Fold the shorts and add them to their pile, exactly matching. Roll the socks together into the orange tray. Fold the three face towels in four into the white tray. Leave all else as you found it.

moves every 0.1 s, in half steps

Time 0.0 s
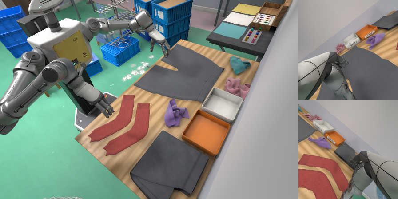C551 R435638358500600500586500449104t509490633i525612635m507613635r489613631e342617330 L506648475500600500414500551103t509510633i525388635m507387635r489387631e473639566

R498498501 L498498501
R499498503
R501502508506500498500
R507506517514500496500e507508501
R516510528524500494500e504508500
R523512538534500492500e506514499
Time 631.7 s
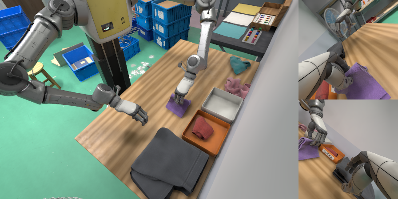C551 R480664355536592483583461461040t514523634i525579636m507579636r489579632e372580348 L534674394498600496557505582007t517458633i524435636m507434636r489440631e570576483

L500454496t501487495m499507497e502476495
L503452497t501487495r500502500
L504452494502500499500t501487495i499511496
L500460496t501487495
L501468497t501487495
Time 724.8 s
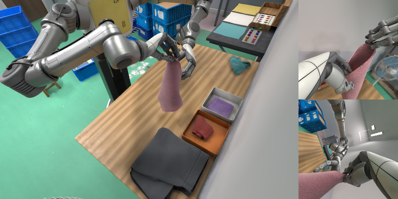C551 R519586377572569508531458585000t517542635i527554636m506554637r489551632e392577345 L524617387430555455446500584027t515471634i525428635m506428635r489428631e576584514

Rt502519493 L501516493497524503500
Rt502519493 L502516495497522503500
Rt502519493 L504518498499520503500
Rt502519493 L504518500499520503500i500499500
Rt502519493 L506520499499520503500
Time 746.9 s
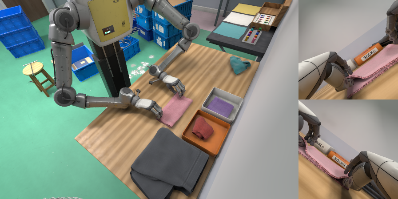C551 R503688377558575467565433464013t516536634i525565635m507565635r489565632e374649388 L538688414550574456444567549012t516464634i525435635m507435635r489435631e558622491

R498496501 L501494502
R498496501503500501500i500501500m500501500r500501500 L499496503501500502500t500501500i500499500m500499500r500499500
R498494501506500508500 L496496502506500508500
R496494502509500516500t500498500i500502500m500502500r500502500 L496496502513500514500t500502500i500498500m500498500r500498500
R497494503511500521500 L497494503516500517500t500501500
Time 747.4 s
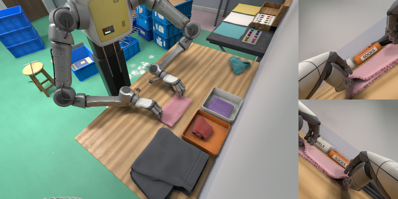C551 R503687377554579470569438461014t516536634i525566635m507566635r489567632e374648386 L537687414546579459441561552014t516465634i525434635m507434635r489434631e560620492

R495496504512500523500t500498500i500502500m500502500r500502500 L497494503517500519500t500502500i500498500m500498500r500498500e519472503
R495496504512500523500 L495496504518500521500
R495496504512500523500t500497500i500503500m500503500r500503500 L495496504517500519500t500503500i500497500m500497500r500497500
R495496504511500519500e523470462 L495496504513500516500
R495496504510500518500i500503500m500502500r500502500 L495496504513500514500t500502500i500497500m500497500r500497500
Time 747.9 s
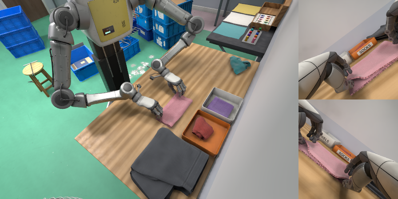C551 R502687378537590479579457456021t515532634i525569635m507569635r489570632e378642377 L536687415532590471432543560021t515468634i525431635m507431635r489430631e564614494

R494496502510500518500t500497500i500503500m500503500r500503500 L498496505513500514500t500503500i500497500m500497500r500497500e511476500
R496496502509500516500 L497496503513500514500
R497496503508500514500t499496500i500503500m500504500r500504500 L497498503512500512500t499504500i500497500m500497500r500497500
R495498504506500513500t500498500m500502500r500502500 L495498504509500511500t500502500
R495496504505500511500t499496500i500504500m500504500r500503500 L497496503506500508500t499504500i500496500m500496500r500496500
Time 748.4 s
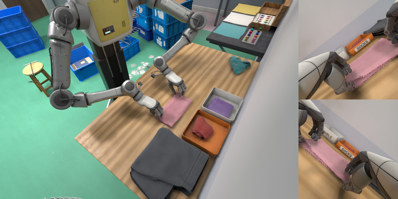C551 R500687378524596486584472453030t515528634i525573635m507574635r489575632e382636371 L535687416521596481428528563029t515472634i525427635m507427635r489426631e566609495

R495492504503500507500t500498500i500502500m500502500 L497492503504500505500t500502500i500498500m500498500r500498500
R493482505t500497500i500503500m500503500r500503500 L493482505t500503500i500497500m500497500r500497500
R492470506 L490472507
R490462507t500498500i500502500m500502500 L489462509500500500500t500502500i500498500m500498500r500498500e507480497
R489460509t500498500i500502500r500502500 L489460509t500502500i500498500m500498500r500498500e508476494
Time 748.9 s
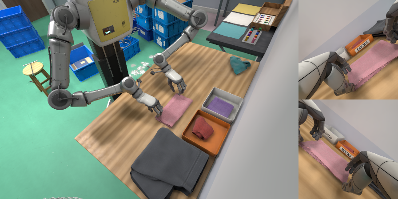C551 R498682380521597487585475453037t514525634i525577635m507578635r489578632e382633369 L533682417518597483427525564036t514476634i525423635m507423636r489422632e568606495

R489466509m500501500 L491466508
R492476506 L492476506
R495488504 L495488504
hold
hold
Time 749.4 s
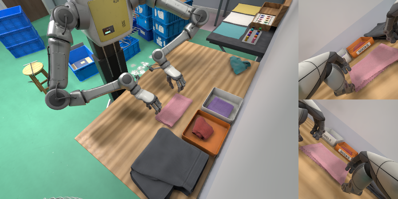C551 R497677381521597487585475453039t514523634i525579635m507578635r489580632e382632367 L532677419518597483427525564039t514477634i525421635m507421636r489420632e568604495

hold
R496496495499500498500 L497496499500506500500t500501500i500499500m500499500r500499500
R490492491498500494500 L498494494497510499500t500502500
R486490487495500489500 L499492492497514497500t500502500i500498500m500498500r500498500
R482488484493498488500e468494501 L499492492495518498500
R481486482493498488500 L498490490495522498500t500502500i500498500m500498500r500498500
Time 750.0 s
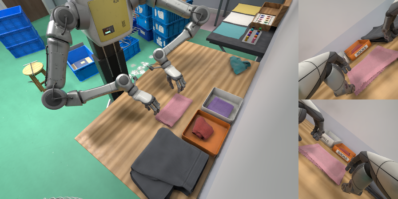C551 R495675378527595484583469454039t514523634i525579635m507578635r489580632e376631368 L532676417518596479434527570043t514479634i525419635m507419636r489419632e570601496

R479486481492498486500 L500490489494524496500
R478486479491498484500 L499490487492526497500t500503500i500498500m500498500r500498500e511474510
R477488477491498484500 L499490487492526497500t500502500i500499500
R479486476494498485500 L498490486494526496500t500502500i500498500m500498500r500498500
R479486476494500487500 L498490486494526496500
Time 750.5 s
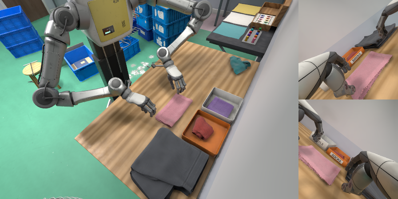C551 R490672372539590479579455458039t514523634i525579635m507578635r489580632e365631370 L531673412515594470452534581048t513481634i525417635m507417636r488416632e572596499

R480486478493500488500 L498492486495528498500t500502500i500497500m500498500r500498500
R481488480493498490500e471494508 L498494486495528498500i500499500e508476509
R483488481496498491500e477490503 L498494486497528497500t500503500i500498500m500498500r500497500
R486490482498498494500 L499494483498526496500t500501500r500499500
R488490483 L497496484501526497500t500502500i500498500m500498500r500498500
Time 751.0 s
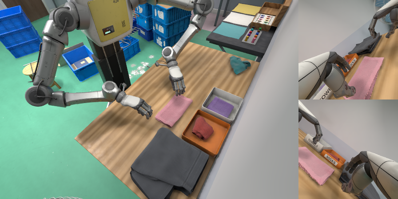C551 R486669366547585476576447461039t514523634i525579635m507578635r489580632e357629372 L531672408510593464475537589053t513484634i525414635m507414636r488413632e574590501

R489492485 L497498484502526499500r500499500
R490492487501498502500 L498500481506528498500t500502500i500498500m500498500r500498500
R490492487502498504500 L497502477508532499500e500474480
R491490484502500504500 L495502474510532498500t500502500i500498500m500498500r500498500
R492490486502500506500 L495502474512534497500
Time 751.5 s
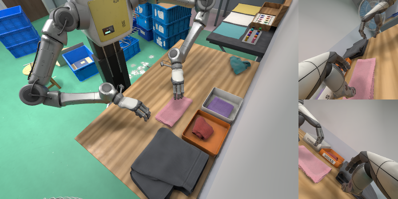C551 R483667362546586477577449462039t514523634i525579635m507578635r489580632e355624370 L530673403504594467497533594057t513486634i525412635m507412636r488411632e574584498

R492492486502498506500 L493504475516534497500t500502500
R490492487502498506500 L493504475516534497500i500499500r500499500
R490492487502498506500 L493504475516532497500t500502500i500498500m499499500r500498500
R492492486503500507500 L495506474516532497500
R493492488503500507500 L493508475516530497500m500498500
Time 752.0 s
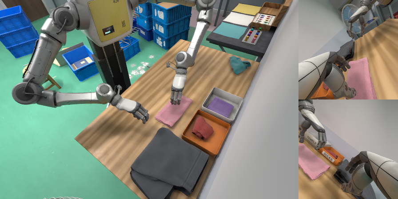C551 R481666358541589480580454461039t514523634i525579635m507578635r489580632e354618366 L528675396498598481529518594062t512489634i525410635m506410636r488409632e573579489

R493492490503498507500 L494508476515528495500t500501500
R495494493502498506500 L494508481514526496500t500502500i500499500m500498500r500499500
R494494492502500506500 L494508481514524498500t500501500
R495494493 L495510485512520497500t500502500i500498500m500498500r500498500
R498494496502498504500 L496510486510516498500m500499500
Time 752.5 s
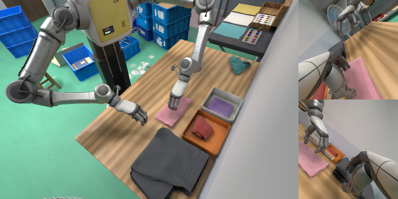C551 R480664355536591482582459461039t514523634i525579635m507578635r489580632e354612363 L527678390498600495551506586066t512490634i525408635m506408636r488408632e568577477

R499496498 L497512493506512499500t500502500i500498500m500499500r500498500
R497496499501500502500 L498512496504506498500m500499500
R498498501 L498516501502502499500
L499518503
L499524503
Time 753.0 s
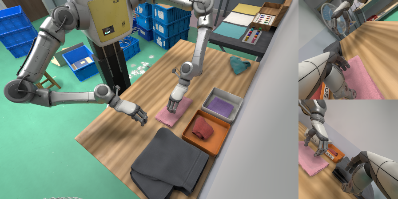C551 R479664354535592483583461461039t514523634i525579635m507578635r489580632e355610362 L527682389498600499555502583069t512492634i525406635m506406636r488406632e566580474

L501526502
L499528503
L501526502
L499520503
L499514503
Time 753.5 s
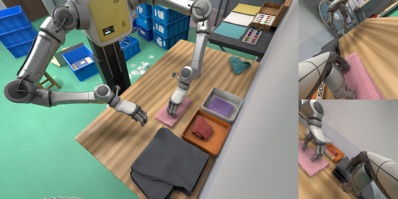C551 R479664354535592483583461461039t514523634i525579635m507578635r489580632e355610362 L527689389498600499555502583069t512492634i525406635m506406636r488406632e565587474

L501508502
hold
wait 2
Li499500500
hold
R502498504
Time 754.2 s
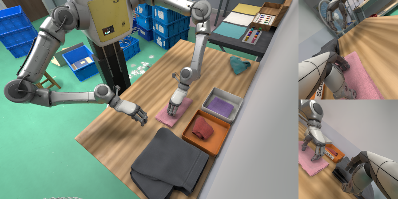C551 R479664354535592483583461461039t514523634i525579635m507578635r489580632e355610362 L527690389498600499555502583069t512492634i525406635m506406636r488406632e565588474

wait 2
R501498502
hold
Lt500498501i500502500m500502500r500502500
L500500504t500495500m500501500r500505500
L502500506t501488500i500506500m500503500r500506500
L503500507t501482499i500509500m500505500
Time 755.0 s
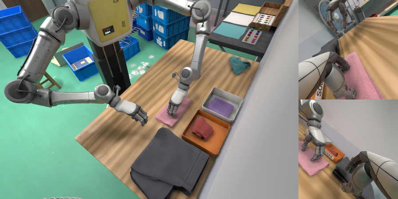C551 R480664354535592483583461461039t514523634i525579635m507578635r489580632e355611362 L527690389498600499555502583063t512488634i525409635m506407635r488410632e565588474

L503500507500502500500t501482498i500510499m500507499r500504500
L503500507t501485498i500511499m500508499r500506500
L503500507t500493498m500508499r500508500
L503500507t499499500m500506500r500508500
L503498507t499502500i500502500r500506500
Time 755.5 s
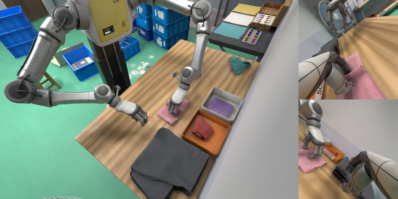C551 R480664354535592483583461461039t514523634i525579635m507578635r489580632e355610362 L528690390498600499556502583033t515469632i525422635m506419634r488420632e566588475

L505498507498502501500t498504501i500500501r500502500
L505500507t498506502i500498501r500498500
L505500507t499508502m500500501r500496500
L502498506t499504501i500501500m500501501r500499500
L502500506i500501500m500502500
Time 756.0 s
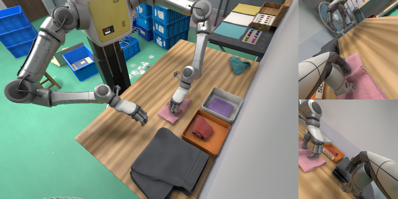C551 R480664354535592483583461461039t514523634i525579635m507578635r489580632e355610362 L529690391498600498557503582040t514476634i525420636m506419636r488419632e566589477

L503500507500502500500t500499500i500502500r500502500
L503500507i500501500m500501500r500504500
L503500507500502500500t500493499i500504499m500502500r500506500
L503500507t501487497i500508498m500504499
L503500507498502501500t501484496i499510498m500506499
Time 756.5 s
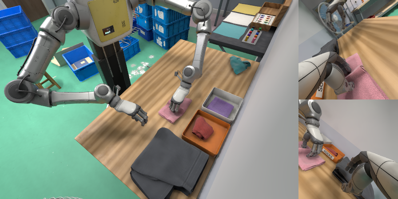C551 R480664354535592483583461461039t514523634i525579635m507578635r489580632e355611362 L530690392498600498558503581029t515469633i525425635m506422635r488426632e567589478

L502500506t501487497i499508499m500505499r500502500
L505500507498502501500t500492498m500504499r500503500
L504498505t499494498i500505499m500504499r500504500
L504498505500502500500t499495499i500505499
L502498506t499495499i500505499m500504500r500502500
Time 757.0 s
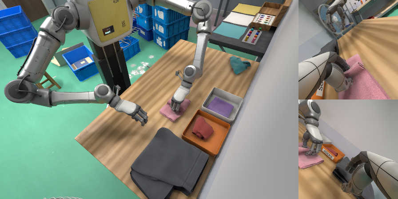C551 R480664355535592483583461461039t514523634i525579635m507578635r489580632e355610362 L531690393497600497559504580012t517459631i524432634m506428634r488430631e567590480

L503498507t499494499i500505499r500502500
L503500507498500501500t499494499m500504500r500502500
L503500507t500493498i499506499r500503500
L502500506t500493498m500504499
Lt500493498i499507499m500504499r500503500
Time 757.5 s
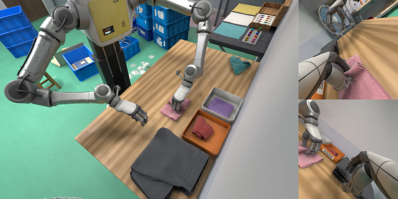C551 R480664354535592483583461461039t514523634i525579635m507578635r489580632e355610362 L531690394497600496560505580009t517457632i524433634m506430635r489433632e568590482

Lt500492498m500504499
Lt500492497i500508498m500504499
Lt500491497m500505499r500502500
Lt500491497
Lt500491497
Lt500490497i499508498r500502500
Lt500490497
Lt500490497
Lt500489496i499509497m500505498r500502499
Lt500489496
Lt500489496
Lt500489496
Lt500489496
Lt500489496
L501496502t500489496
L501492502t500489496
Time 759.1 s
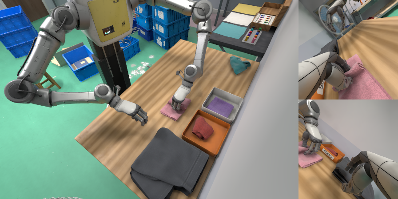C551 R480664354535592483583461461039t514523634i525579635m507578635r489580632e355611362 L532690394497600496560505580008t517458632i525434635m507433635r489438631e568590482

L499488503t500489496
L499486503t500489496
L501482502t500489496
L501480502t500489496
L499478503t500489496
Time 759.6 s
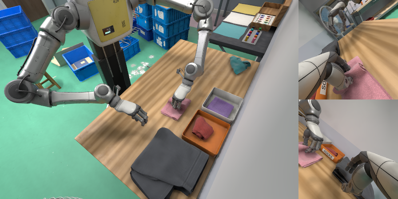C551 R480664354535592483583461461039t514523634i525579635m507578635r489580632e355610362 L532687394497600496560505580007t517457632i525434635m507433635r489438631e569587482

L499478503t500489496
L498474501t500489496
L500468500t500489496e503486503
L501462502t500489496e504478498
L503456501502498499500t500489496e504466498
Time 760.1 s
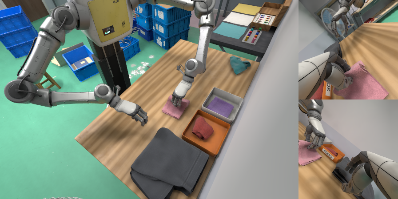C551 R480664354535592483583461461039t514523634i525579635m507578635r489580632e355611362 L532680394497600496559505580007t517457632i525434635m507433635r489438631e570581482

L502452499t500489496e501454493
L504450498504498498500t500489496e500454489
L504448500t500489496e500456491
L504450500504500498500t500489496
L504452498504500498500t500489496
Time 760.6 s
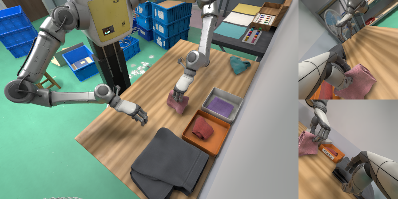C551 R480664354535592483583461461039t514523634i525579635m507578635r489580632e355610362 L533668393498600498558503581007t517458632i525435635m507433635r489438631e571569481

L502458499t500489496
L502464499502498499500t500489496
L503472501t500489496
L501484502t500489496
Lt500489496
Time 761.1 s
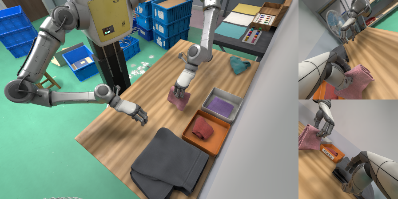C551 R480664354535592483583461461039t514523634i525579635m507578635r489580632e355610362 L534659393499600500558500582007t517458632i525435635m507433635r489438631e570561481

Lt500489496
Lt500489496
Lt500489496
Lt500489496
Lt500489496
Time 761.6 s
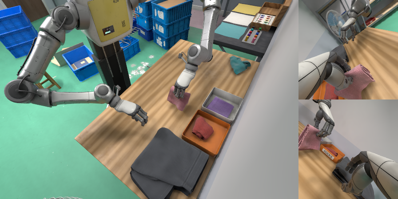C551 R480664354535592483583461461039t514523634i525579635m507578635r489580632e355610362 L534659393499600500558500582007t517458632i525435635m507433635r489438631e570561480

Lt500489496
Lt500489496
Lt500489496
Lt500489496
Lt500489496
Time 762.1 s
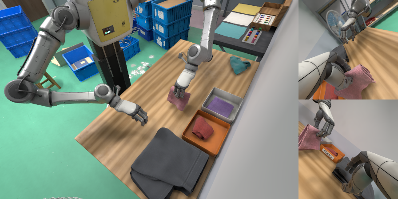C551 R480664354535592483583461461039t514523634i525579635m507578635r489580632e355610362 L534659393499600500558500582007t517458632i525435635m507433635r489438631e570561480

Lt500489496
Lt500489496
Lt500489496
Lt500489496
Lt500489496
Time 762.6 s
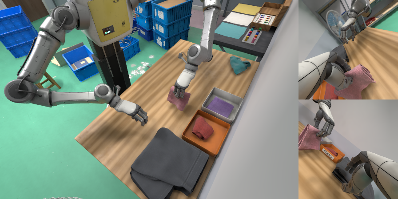C551 R480664354535592483583461461039t514523634i525579635m507578635r489580632e355610362 L534659393499600500558500582007t517458632i525435635m507433635r489438631e570561480

Lt500489496
Lt500489496
Lt500489496
Lt500489496
Lt500489496
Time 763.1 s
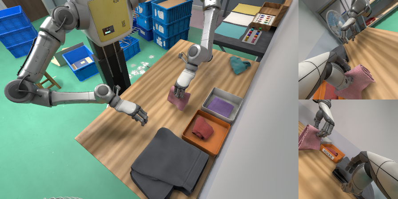C551 R480664354535592483583461461039t514523634i525579635m507578635r489580632e355610362 L534659393499600500558500582007t517458632i525435635m507433635r489438631e570561480

Lt500489496
Lt500489496
Lt500489496
R499496503e506496493 L499496503t500489496e499504498
Re505496491 Lt500489496e499504498
